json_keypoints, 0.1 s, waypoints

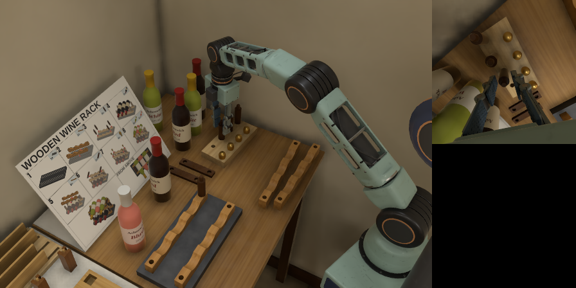R 656 4 87, 0 -1 -100, -100 2 0, 36. Base. Camera -145 724 1070, 53 -47 -71, -65 -76 0
{"arm": {"points": [655.6, 4.9, 206.6, 683.4, 3.5, 86.6, 627.8, 4.7, 86.6]}, "base": [0.0, 0.0, 0.000]}

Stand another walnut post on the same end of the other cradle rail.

{"arm": {"points": [655.1, 4.2, 201.2, 683.3, 3.6, 81.3, 627.6, 3.8, 81.1]}, "base": [0.2, -0.4, 0.000]}
